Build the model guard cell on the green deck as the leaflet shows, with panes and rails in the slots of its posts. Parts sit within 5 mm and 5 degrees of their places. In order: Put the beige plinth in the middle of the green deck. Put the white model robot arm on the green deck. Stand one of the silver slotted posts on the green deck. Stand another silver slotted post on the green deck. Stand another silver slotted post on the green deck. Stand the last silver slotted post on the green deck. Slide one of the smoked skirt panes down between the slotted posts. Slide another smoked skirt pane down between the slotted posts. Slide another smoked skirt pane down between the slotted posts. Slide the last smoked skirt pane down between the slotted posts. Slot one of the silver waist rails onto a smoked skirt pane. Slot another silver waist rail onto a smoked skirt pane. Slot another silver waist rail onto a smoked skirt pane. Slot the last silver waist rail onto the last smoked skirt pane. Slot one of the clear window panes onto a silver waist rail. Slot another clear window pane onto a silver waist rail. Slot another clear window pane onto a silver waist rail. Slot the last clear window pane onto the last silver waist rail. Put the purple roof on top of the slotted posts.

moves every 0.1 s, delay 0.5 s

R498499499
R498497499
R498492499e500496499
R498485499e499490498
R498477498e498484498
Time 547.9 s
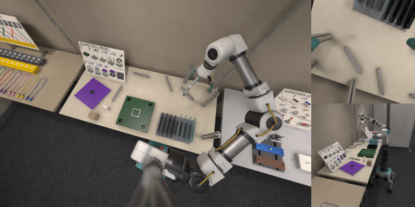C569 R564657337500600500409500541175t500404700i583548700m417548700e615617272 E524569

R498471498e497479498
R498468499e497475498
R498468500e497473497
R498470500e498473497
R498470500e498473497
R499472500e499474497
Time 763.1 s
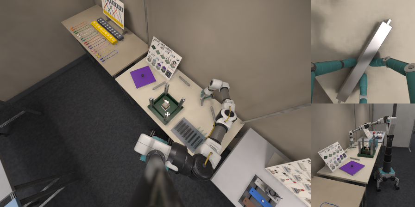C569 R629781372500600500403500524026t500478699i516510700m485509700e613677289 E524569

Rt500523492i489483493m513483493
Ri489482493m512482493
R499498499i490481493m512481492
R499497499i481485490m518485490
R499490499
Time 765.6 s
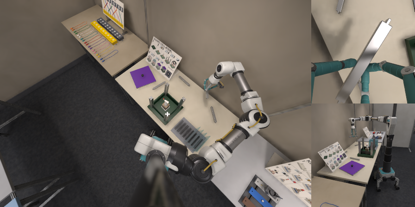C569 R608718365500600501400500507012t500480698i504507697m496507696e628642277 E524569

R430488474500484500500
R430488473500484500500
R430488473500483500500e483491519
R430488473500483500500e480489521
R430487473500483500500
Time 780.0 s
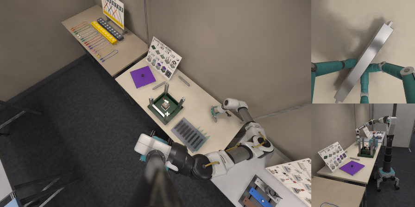C569 R648775326500600500400500490012t500480699i503507697m493507697e642664245 E524569

R458468498499475501500
R458470498499475501500i497478494m503483496
R458471499500475500500
R457472499500474500500m502482495
R457472499500474501500
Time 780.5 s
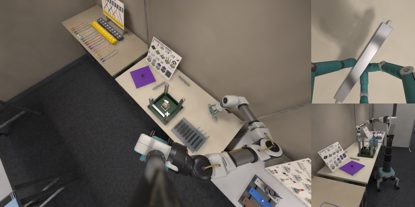C569 R634759326500600501408500462012t500479699i503506697m493506696e643657242 E524569

R457473498500474501500e499490506
R458473498500475501500e499488507
R458473498500475500500
R458473498500475500500
R457473498500475500500
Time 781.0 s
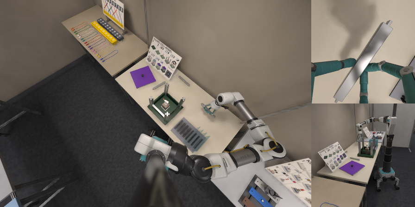C569 R617747326500600500429500430012t500479699i503506697m493505696e643654243 E524569

R458473498500475501500
R458473498500475501500t500528490m502483496
R458473499500475501500
R458472499501475500500
R457473499501474500500
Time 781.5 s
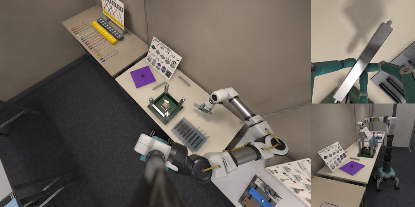C569 R601737325499600501457500410012t500479699i503506697m493505696e642649248 E524569

R457473498500474500500
R457473498500474501500e491486520
R458473499500475501500e490486521
R458473498500475501500
R458473498501475500500
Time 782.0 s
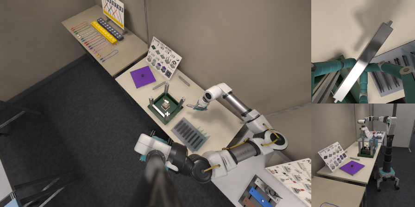C569 R584727325499600501491501400012t500479699i503506697m493505696e640645255 E524569

R457474498501475500500i498479495
R457475498501475500500
R458476498500475501500
R458478498500475501500
R458482498501475501500
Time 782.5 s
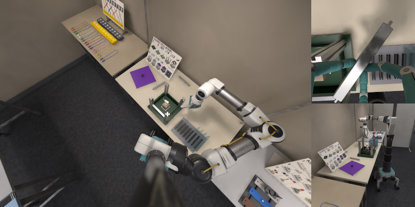C569 R570718324498600501522501403012t500479699i503506697m493505696e636640264 E524569

R459490498501476500500
R463500498501478500500
R471510499501483500500
R482517499e494506509
R491517499500495501500t500529489e498506503
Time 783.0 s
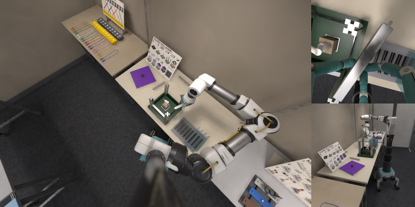C569 R554709324497600501554502416012t500479699i503506697m493505697e629636275 E524569

Re501504499
R498505499
hold
hold
hold
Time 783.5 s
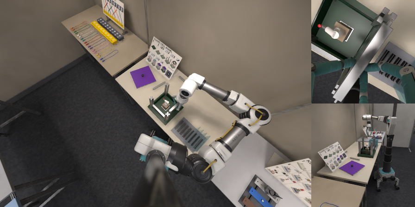C569 R544712323497600501571503430012t500479699i503506697m493505697e624636282 E524569

hold
R499499499500500499500
R499500499501500498500
R498503500502499497500
R498505500
R498505500
R499505500
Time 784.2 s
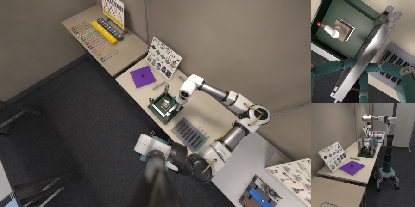C569 R544714323497600501572503430012t500479699i503506697m493505697e624637282 E524569

R499505500
R498506499
R498507499
R498506499
hold
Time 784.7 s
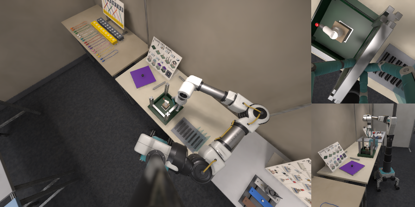C569 R544716323499600502572502431012t500479699i503506697m493505697e624637283 E524569

hold
hold
hold
R498510499501500499500
R499523500
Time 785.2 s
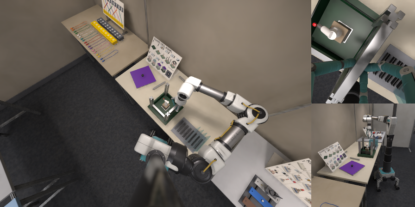C569 R544718323499600502572502431012t500479699i503506697m493505697e624638283 E524569

R498540499
R498553500
R498563499
R498566499
R499561499
R499551499e498526501
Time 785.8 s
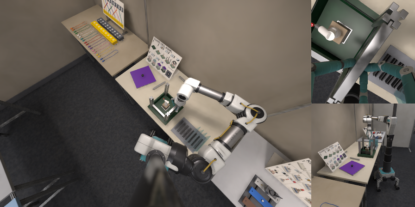C569 R544724324500600503572502431012t500479699i503506697m493505697e623642284 E524569

R499538499
R499527499
R498515499
hold
hold
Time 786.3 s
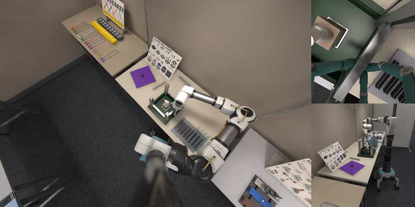C569 R544749324500600503572502431012t500479699i503506697m493505697e622655286 E524569

hold
hold
Rt500515495i497493498m502493498
R499497499t500499500i499500500m500500501
R499493499i501500500m499500500
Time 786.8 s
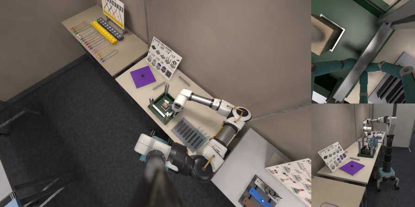C569 R544756324500600503572502431012t500479699i503506697m493505697e621659287 E524569

R499486499t500498500i502500500m498500500
R498476500t500499500i503500500
R498465500t500498500i503501500m497501500
R498452500t500492500i514506501m488506501
R499441499t500493500i517507501m487507502
R499433499t500497500i515505501m489505502
R499430499t500502500m495502501e506462491
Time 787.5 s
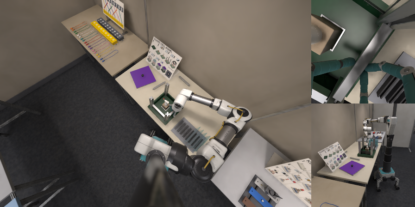C569 R544753323500600503572503431017t500476699i505508698m491507697e622657286 E524569

R498433499i503500501
R498439499m499501500
R498451499
R499464500
R499478500
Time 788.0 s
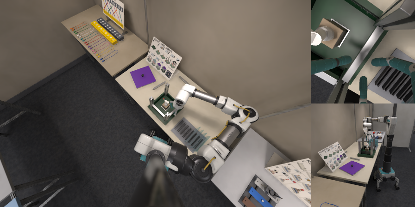C569 R544731324499600504572503431043t500470699i523514699m477513699e623645285 E524569

Rm499500500
hold
hold
R498499499
hold
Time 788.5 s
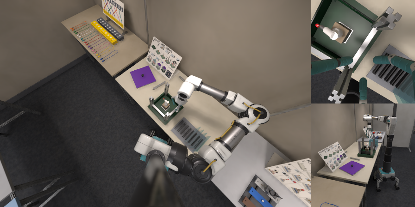C569 R544713324500600503572503431044t500471699i524514700m476514699e624635283 E524569

hold
hold
R498500499
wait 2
B503502501
B512508505
B525517510
B536525514
B544531517
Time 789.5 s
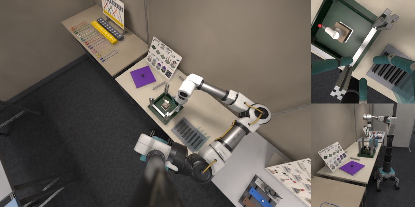C569 R544711324500600503572502431044t500471699i524514700m475514699e623635283 E524569

B548534519
B547533519
B542529517
B533521514
B521513509
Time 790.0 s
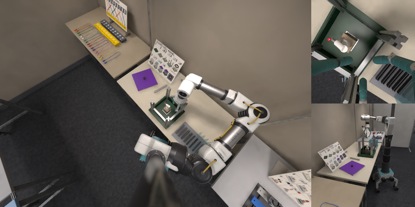C569 R541711325499600503572503431044t500471699i524514700m475514699e619635286 E524569

hold
hold
hold
hold
hold
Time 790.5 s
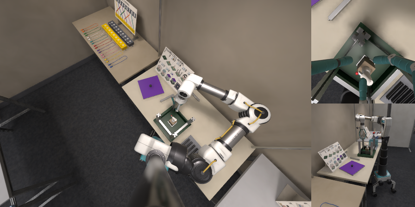C569 R545711322500600503572502431044t500471699i524514700m475514699e626635280 E524569

hold
hold
hold
hold
hold
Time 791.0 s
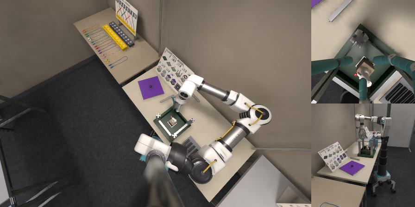C569 R544711323499600503572503431044t500471699i524514700m475514699e623635282 E524569

R498491504500501500500t500499500i502501500m499501500
R496485511500502500500t500493500i507504500m494504500
R492488527500505500500m494504500
R488498541499508500500
R485511553499511500500t500498500
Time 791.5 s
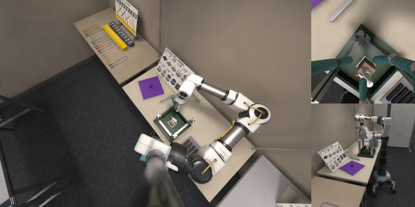C569 R544711323500600503572502431044t500471699i524514700m475514699e623635283 E524569

R484521559499512500500
R484530559499512500500
R484535558500511500500
R485541554500511500500
R486546550500510499500
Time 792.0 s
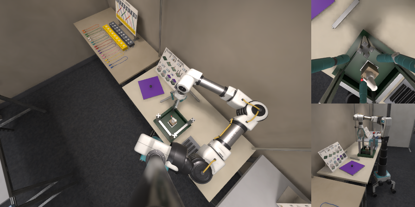C569 R541709335500600502567502426059t500464699i531518700m469518699e618634289 E524569

R488553543500509499500
R490558536501507500500
R492563527501506500500
R494565520
R496568512501503500500
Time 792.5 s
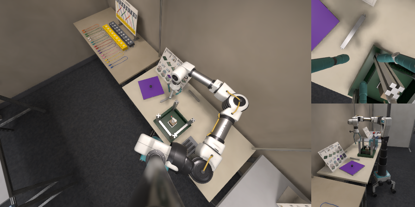C569 R535725359500600499553499415059t500464699i531518700m469518699e604643302 E524569

R497568506
R498564502
R499557500e489529501
R499545500
R499534499
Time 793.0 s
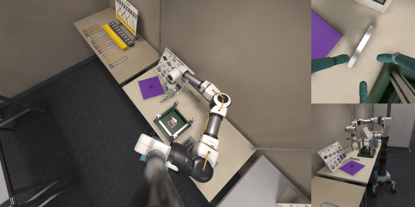C569 R533751369500600499547499412059t500464699i531518700m469518699e595657307 E524569

R498520499
hold
hold
hold
hold
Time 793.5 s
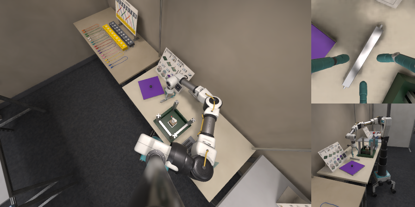C569 R533771369500600499547499412059t500464699i531518700m469518699e591669308 E524569

R497508497t500502500i497499500m502499500
R495517495500499499500t500504500i495498500m504498500
R495523495t500505500
R496522497t500504500i496497500m504498500
R498515499t500504500i496497500m504497500
Rt500504500i496497500
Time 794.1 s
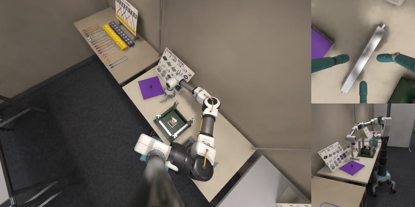C569 R533773369500600500547500412059t500464699i531518700m469518699e590671308 E524569

R499502499501500500500t500504500i496497500m504498500
Rt500504500i496498500m504498500
Rt500504500i495498500
Rt500504500i495498500m503498500
R499499500t500504500i496497500m503498500
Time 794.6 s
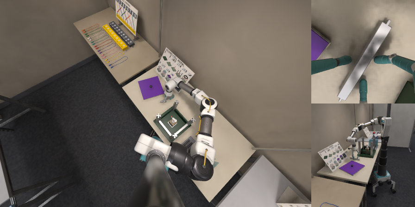C569 R532781368501600499548499412043t500471699i524514700m476514699e588675307 E524569

Rt500504500i496497500m503498500
Rt500504500i496497500m503498500
Rt500499500i495497500m503498500
Rt500499500m503498501
Ri495496499m504498500
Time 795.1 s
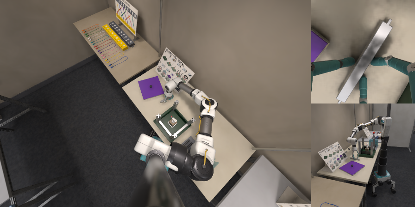C569 R532781368500600500548500412031t500477699i517510700m480512699e588675307 E524569

Ri495496499m504498500
Rm505497500
Ri500499500
Rm504497500
Rm505496500
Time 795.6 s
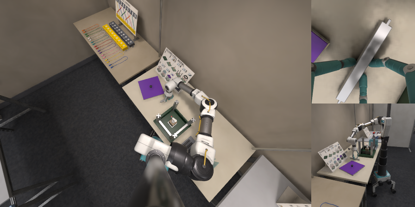C569 R532781368500600500548500412024t500477700i513508700m485509700e588675307 E524569

hold
Rm505496500
Rm506495499
R500496500m506495499
R500488500t500505499i495497498m506495497
R499475499t500514496i485491494m515490492
R498461498t500522493i476486489m524484487
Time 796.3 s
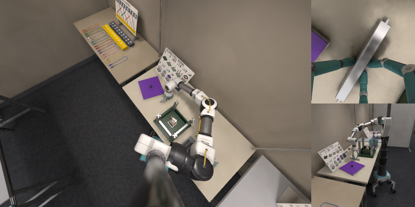C569 R532781368500600500548500412020t500476700i512507700m491506701e588675308 E524569

R498448495t500525491i477486488m524482486
R498438491500499500500
R497432485500498500500i479486489m522481487
R497431478499497500500i479485489
R496431472499497500500
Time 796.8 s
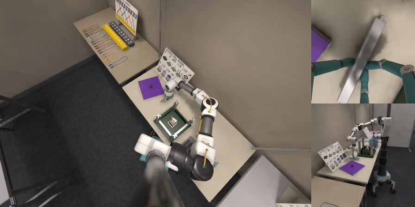C569 R532773368500600500548500412011t500478699i506505698m498505698e590671307 E524569

R495433467499496500500
R495436463500496501500m521480487
R494439458500495501500
R494441455500495501500
R494442453499494500500
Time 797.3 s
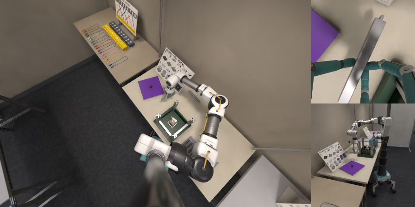C569 R531747361500600501550501414011t500478699i506505698m498505698e598657306 E524569

R494444452499494500500i479484489m520479487
R493445451499494500500e515468484
R493448449500494500500
R493452445500494500500
R493469448500494501500i480484489m520478487
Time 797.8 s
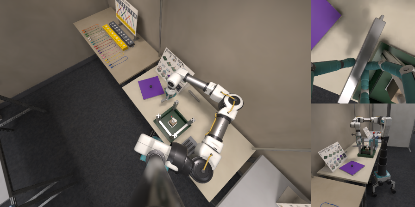C569 R530726346499600502555502417011t500478699i506505698m498505698e606643300 E524569

R494496456499495501500
R496517470
R497527483499498500500
R498523493
Rm519477487
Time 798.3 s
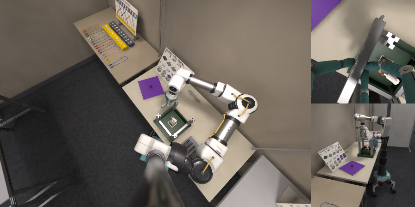C569 R527705324498600503563503422010t500478699i506504698m498505698e612631294 E524569

hold
R498501499
Ri481485490
hold
hold
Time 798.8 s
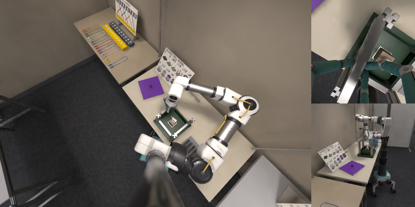C569 R526713318498600502565503424010t500477699i506504698m498504698e613635294 E524569

R498500499501502498500
R497500498501505497500i482485490m518477488
R496501497502507495500
R496501497503508494500
R496501497503507494500
R497500497503507495500
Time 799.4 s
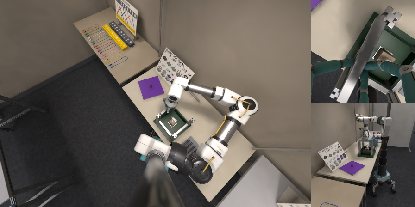C569 R526714318498600502564503423010t500477699i505504698m497504698e613635294 E524569

hold
R498499498
Ri483485491m517477488
hold
hold
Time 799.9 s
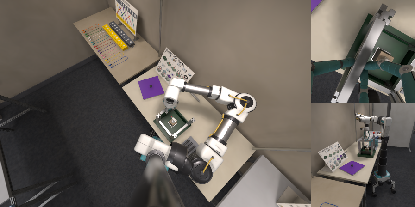C569 R526715318505600505557501418010t500477699i506503698m497504699e608632297 E524569

R498501499501500499500
R498503498501500498500
R498504498
R498503498
R499504499i484485491m517476488
R499506499
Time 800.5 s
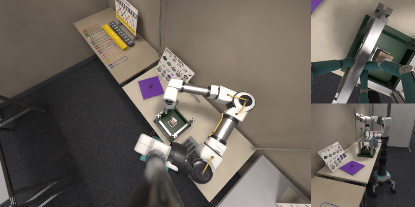C569 R526715317507600506555501416010t500477699i506503698m497504699e607632298 E524569

R499507500
R498507500
Ri485486491m516476488
R498502499
hold
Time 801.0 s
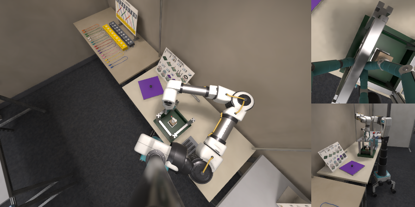C569 R526717317508599506555501416010t500476699i506503698m497503698e606632299 E524569

hold
hold
R498491499e502492497
R498484499
R498478500
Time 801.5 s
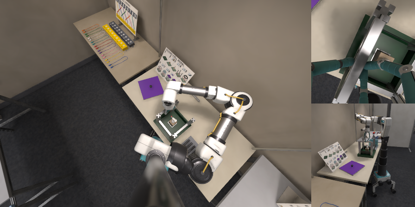C569 R526719317508599506555501416010t500476699i506503697m497503698e606633299 E524569

R499479499i486486492
R499485500
hold
hold
hold
hold
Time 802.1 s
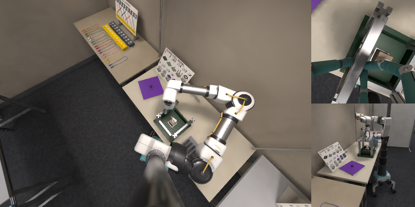C569 R526714317508599507555501416010t500476699i506503697m497503698e606630298 E524569

R498500499501500498500
R498502499502500497500
R497504499502499496500
R497505499502499496500
R497505499502499496500t500526491i487485492
R497504499502500496500
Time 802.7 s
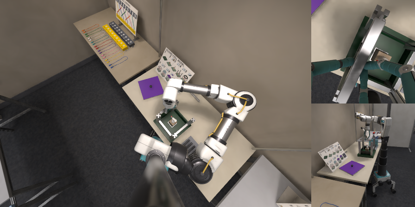C569 R526712317508599506555501416010t500476699i506503697m497503698e606629298 E524569

R498503499
R498503499m515477489
R498504499
R499506499
R498507499
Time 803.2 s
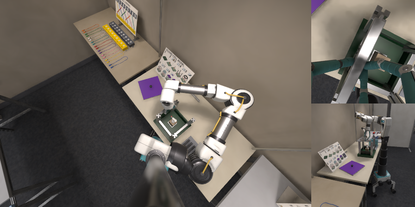C569 R526714317514599509556500417010t500476699i506502697m497503698e603628300 E524569

R498507499
hold
R499502500
hold
hold
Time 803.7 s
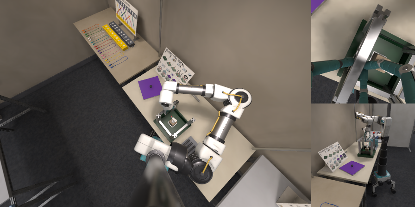C569 R526716317515598510555500417010t500476699i506502697m497503698e602629301 E524569

hold
hold
R498510499501500500500
R499523499i488485493
R499540499
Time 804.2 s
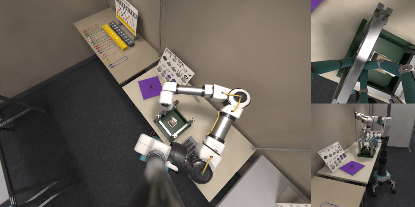C569 R526718317515598510555500417010t500476699i506502697m497503698e602629301 E524569

R499553500
R499563500
R498567499e493537509
R498561499e493536507
R498551499e495530505
R499538499
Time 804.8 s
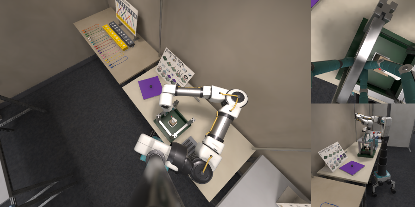C569 R527728317515598510555500417010t500476699i506502698m498503698e601635303 E524569

R499526499
R499515499
hold
hold
hold
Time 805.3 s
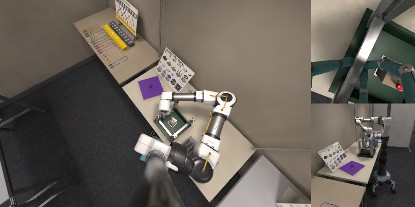C569 R526751317515598510555500417010t500476699i506502698m498503698e598649306 E524569

hold
Rt500514496i494492496m508490495
R498498500t500499500i500500501m500500501
R498495500i501500500m499500500
R498491500t500499500i501501500m499501500
